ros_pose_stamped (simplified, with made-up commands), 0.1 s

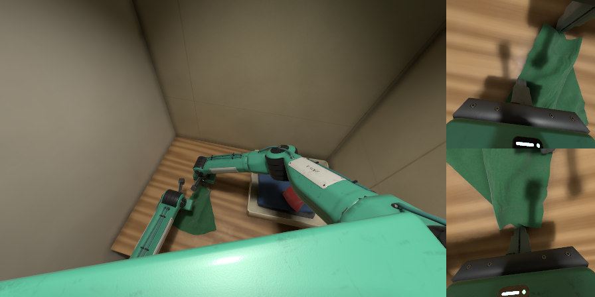R 560 18 14, 3 -1 -100, 41 91 0, 1. L 461 129 15, 23 -10 -97, -40 -92 0, 0. Base. Head -9 52. Camera 129 -11 880, 61 -9 -79, -15 -99 0
right_pose: {position: {x: 0.5597, y: 0.0181, z: 0.0135}, orientation: {x: 0.209, y: 0.978, z: -0.004, w: 0.014}}
right_gripper: {position: 0.0010}
left_pose: {position: {x: 0.4615, y: 0.1291, z: 0.0154}, orientation: {x: 0.971, y: -0.201, z: 0.125, w: 0.026}}
left_gripper: {position: 0.0000}
base: {forward: 0.0000, left: 0.0000, turn_left: 0.000}
head: {pan: -0.151, tilt: 0.902}

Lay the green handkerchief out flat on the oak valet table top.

right_pose: {position: {x: 0.5584, y: 0.0102, z: 0.0124}, orientation: {x: 0.209, y: 0.978, z: -0.004, w: 0.013}}
right_gripper: {position: 0.0055}
left_pose: {position: {x: 0.4614, y: 0.1297, z: 0.0139}, orientation: {x: 0.971, y: -0.201, z: 0.125, w: 0.026}}
head: {pan: -0.149, tilt: 0.905}
